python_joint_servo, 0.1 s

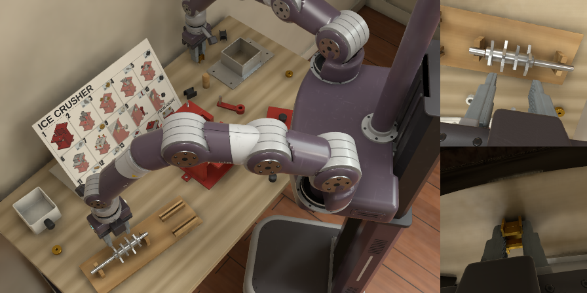R joints 31 79 6 58 1 39 -1, 498 -447 22, -1 2 -100, -50 -87 -1, 24. L joints 12 66 0 74 0 40 128, 554 297 116, 0 0 -100, 64 77 0, 44. Torso joints 825. Base. Camera 186 820 1364, 10 -55 -83, -98 -18 0
right.servo_j([0.537, 1.371, 0.106, 1.006, 0.013, 0.678, -0.024])
right.gripper.move(0.024)
left.servo_j([0.218, 1.148, 0.001, 1.298, -0.002, 0.695, 2.229])
left.gripper.move(0.044)
torso.move(0.825)
base.move(0.000, 0.000, 0.000)

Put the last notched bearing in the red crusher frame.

right.servo_j([0.515, 1.242, 0.145, 1.127, 0.008, 0.640, 0.034])
right.gripper.move(0.000)
left.servo_j([0.218, 1.146, 0.002, 1.300, -0.001, 0.694, 2.228])
